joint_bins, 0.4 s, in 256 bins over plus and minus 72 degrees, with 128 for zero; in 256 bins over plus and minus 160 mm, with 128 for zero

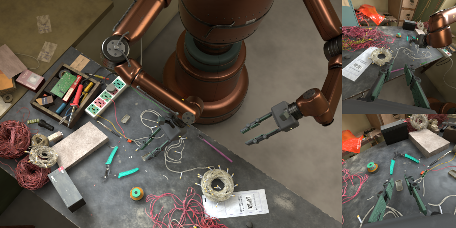R joints 73 63 -76 97 -140 100 119, 635 -433 48, 31 -71 -64, -92 -40 0, 38. L joints 61 35 -38 75 -83 62 -49, 680 -52 175, 13 -81 -57, -99 -16 0, 38. Torso joints 305. Camera 1213 -481 1686, -40 9 -91, 17 99 3

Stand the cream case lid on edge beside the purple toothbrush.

128 128 128 128 128 128 128 71 128 128 128 128 128 128 128 70 128
